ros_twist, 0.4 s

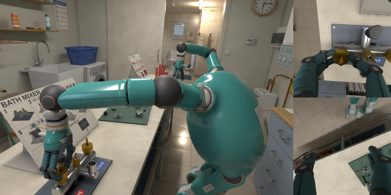R 345 -239 201, 0 -1 -100, 4 100 -1, 126, tips 0 -75 146, 12 74 147, -12 74 147. L 300 728 97, 0 3 -100, 33 -94 -3, 31, tips 0 24 145, 12 -25 146, -12 -24 146. Base. Camera -151 974 501, 50 -80 -33, -84 -54 5

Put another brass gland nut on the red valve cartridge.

right_twist: {linear: {x: 0.000, y: 0.000, z: 0.000}, angular: {x: 0.00, y: 0.00, z: 0.00}}
right_gripper: {position: 0.126}
right_thumb: {thumb_x: 0.000, thumb_y: 0.000, thumb_z: 0.000}
right_index: {index_x: 0.000, index_y: 0.000, index_z: 0.000}
right_middle: {middle_x: 0.000, middle_y: 0.000, middle_z: 0.000}
left_twist: {linear: {x: -0.005, y: 0.000, z: -0.001}, angular: {x: -0.02, y: 0.01, z: -1.97}}
left_gripper: {position: 0.016}
left_thumb: {thumb_x: 0.000, thumb_y: 0.000, thumb_z: 0.000}
left_index: {index_x: 0.000, index_y: 0.000, index_z: 0.000}
left_middle: {middle_x: 0.000, middle_y: 0.000, middle_z: 0.000}
cmd_vel: {linear: {x: 0.000, y: 0.000}, angular: {z: 0.000}}
